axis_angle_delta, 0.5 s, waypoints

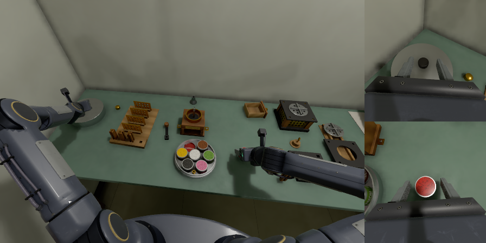R 480 -226 49, 60 11 -79, 18 -98 0, 72. L 628 616 98, 74 42 -53, 50 -87 0, 54. Base. Head 7 49. Camera 50 10 720, 64 8 -76, 12 -99 0

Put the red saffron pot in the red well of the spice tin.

right position: 0.2 0.1 -0.3; rotation: 0.13 -0.99 -0.01 0.4; gripper: 4.7
left position: 0.0 0.0 0.0
base: 0.0 0.0 0.0
